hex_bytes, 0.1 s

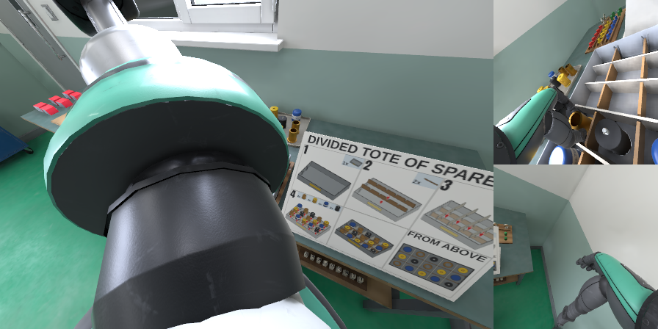R 463 5 -245, 1 100 0, 94 0 33, 96, tips 15 -12 123, 21 106 124, 4 106 125, -13 107 122, -28 104 102. L -108 475 499, 16 99 6, -93 17 -32, 19, tips 15 -21 125, 15 -67 126, 7 -45 63, -10 -42 56, -22 -42 51. Base. Head 71 48. Camera 532, -6 76 64, 100 8 0

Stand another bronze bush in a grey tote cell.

800800800800800800000800800800800800800800800800800800800800800800800800800800800800D037FA8348077FA7D8807800800800800800800800800800800800800800800
